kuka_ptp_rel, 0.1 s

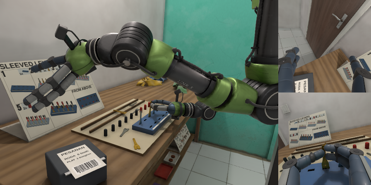R joints -44 -23 89 2 29 96, 436 -9 85, 100 6 -1, 5 -99 -15, 0, tips 0 -9 129, 12 8 131, -12 8 130. L joints 36 -12 128 45 -48 85, 509 474 261, 65 57 -50, 75 -58 32, 126, tips 0 75 145, 12 -74 147, -12 -74 147. Torso joints 647. Base. Camera 109 739 364, 44 -86 -27, -88 -47 4

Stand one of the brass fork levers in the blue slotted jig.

R: PTP_REL {A1 -0.66, A2 0.09, A3 0.12, A4 1.46, A5 -1.46, A6 -2.84}
